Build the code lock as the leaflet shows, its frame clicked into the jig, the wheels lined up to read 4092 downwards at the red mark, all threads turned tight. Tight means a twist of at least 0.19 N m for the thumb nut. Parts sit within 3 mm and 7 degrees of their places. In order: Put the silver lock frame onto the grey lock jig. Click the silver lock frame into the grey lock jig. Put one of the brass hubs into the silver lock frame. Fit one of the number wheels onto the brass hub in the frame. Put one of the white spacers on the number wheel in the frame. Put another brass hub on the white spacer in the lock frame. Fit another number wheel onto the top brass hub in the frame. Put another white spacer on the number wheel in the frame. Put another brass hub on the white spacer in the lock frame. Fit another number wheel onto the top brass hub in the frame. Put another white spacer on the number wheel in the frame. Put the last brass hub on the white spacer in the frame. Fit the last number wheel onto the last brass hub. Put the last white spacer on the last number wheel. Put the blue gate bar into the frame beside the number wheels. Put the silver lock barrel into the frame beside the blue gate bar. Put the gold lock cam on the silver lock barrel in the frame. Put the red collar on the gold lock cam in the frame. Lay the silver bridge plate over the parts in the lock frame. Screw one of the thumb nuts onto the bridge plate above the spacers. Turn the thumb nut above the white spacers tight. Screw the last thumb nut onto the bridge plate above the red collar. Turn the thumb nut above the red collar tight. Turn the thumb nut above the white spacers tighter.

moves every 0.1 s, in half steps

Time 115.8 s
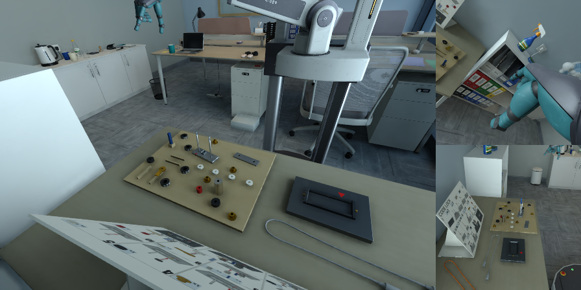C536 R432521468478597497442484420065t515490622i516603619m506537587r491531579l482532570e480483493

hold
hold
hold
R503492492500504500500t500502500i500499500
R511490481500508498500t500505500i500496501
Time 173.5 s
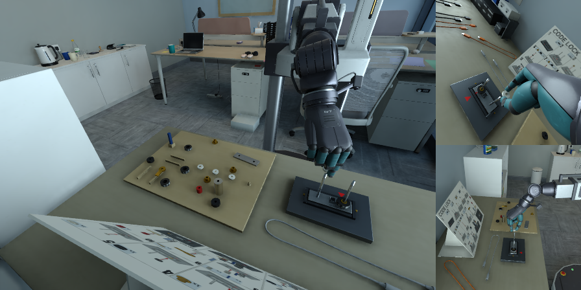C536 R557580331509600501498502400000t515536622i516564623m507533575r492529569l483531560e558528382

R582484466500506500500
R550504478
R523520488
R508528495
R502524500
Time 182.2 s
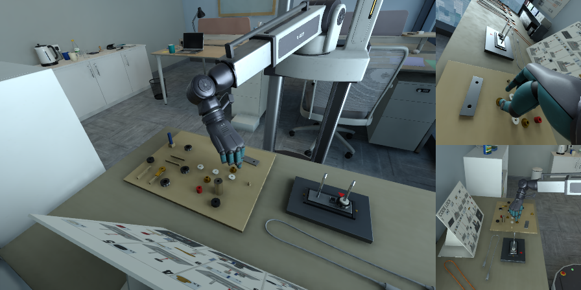C536 R508601362508600505556500417008t515529622i515566623m506537587r491531578l482532570e502546398

hold
R494512500
R488524503t500503500i500498500
R490528503t500506500i501495499
R496526502i501495499
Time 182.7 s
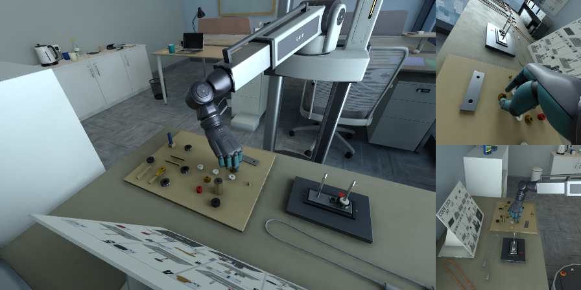C536 R506605363508600505556500417005t515531622i515565623m506537587r491531578l482532570e501549398

R500518500t500505500
Rt500504500i500502501
Rt500504500i499504501
Rt500505500i500503501
Rt500505500i500498500
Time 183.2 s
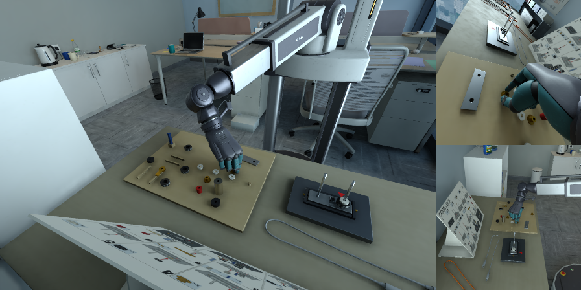C536 R506607363508600505556500417000t515538622i516565623m506537587r491531578l482532570e501551398

Rt500505500i501496500
Rt499505499i500495499
Rt500504498i500497500m500499499r500500499
Rt500508496i500494499m500498496r500499496l501499497
Rt501508496i501494499
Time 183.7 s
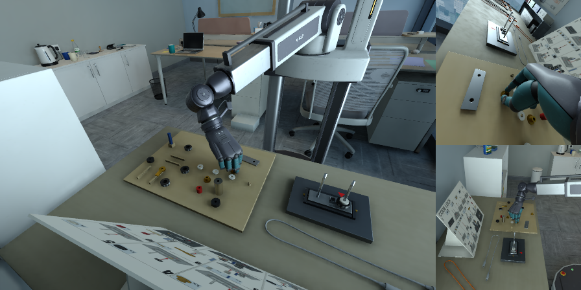C536 R506607363508600505556500417000t515540622i516563622m506536586r491531577l482532569e501551398

R498498500i501493499m500498496r500499496l502499496
R500482500m500498496r500499496l502500496
R504464498m500498496r500499496l501500496
R519452488500502500500m500498496r500499496l501499496
R538446477500506500500m501498496r500499496l500500497
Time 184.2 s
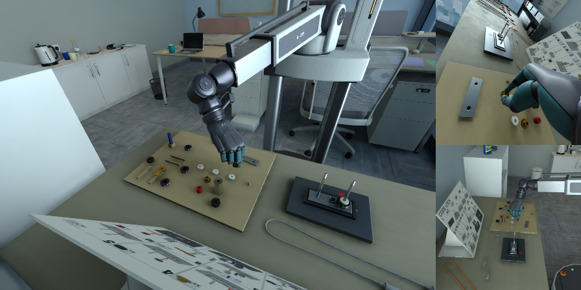C536 R508600362508600505555500417000t515539622i516562622m506535582r491529572l483531563e503545398

R569450459500510500500m501499496r500499496
R594458445500512500500m501499496r500500496
R606462440500512500500m500499496
R610460437500514498500m500499496r500500497l501500500
R608460438500514498500m500499496r500500497
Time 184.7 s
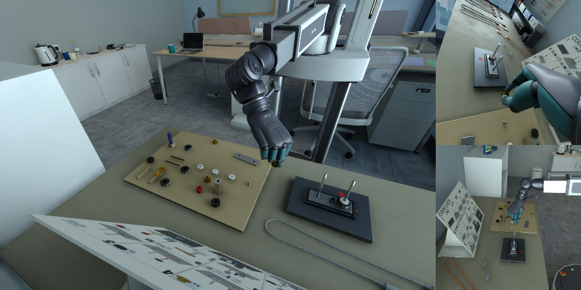C536 R536587346508600505544501410000t515539622i516562622m507533577r492529568l483531560e527534389

R610462437498514498500
R610462437498514498500
R606462438500512498500
R594468445500512498500
R581478454498510498500
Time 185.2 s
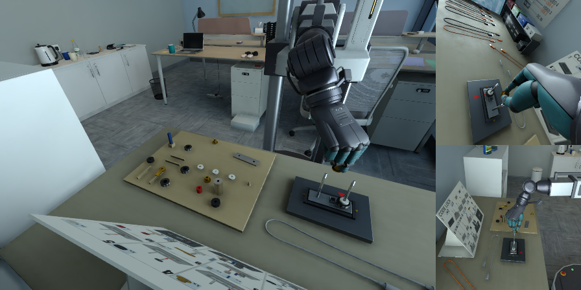C536 R564577330509600504533501406000t515539622i516562622m507533575r492529568l483531560e553526377

R554494468498506498500
R527512482498504498500
R510524493
R504526498
R500518498
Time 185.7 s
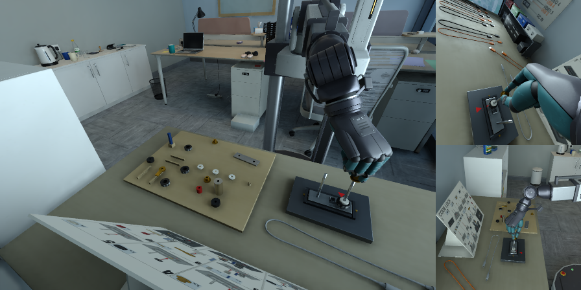C536 R571581327509599503531500405000t515539622i516562622m507533575r492529568l483531560e561529374

hold
hold
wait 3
R496500502
hold
hold
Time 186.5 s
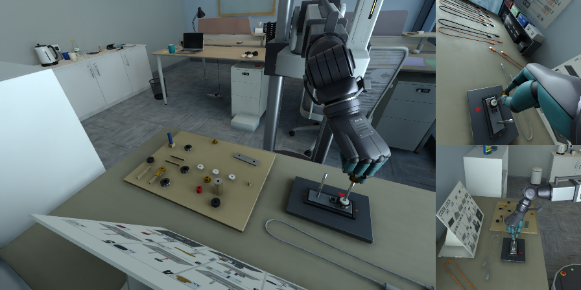C536 R570582327510599503531500405000t515539622i516562622m507533575r492529568l483531560e560529374

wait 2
R498502498
R498504498
R498508500
R498510500
R498512500
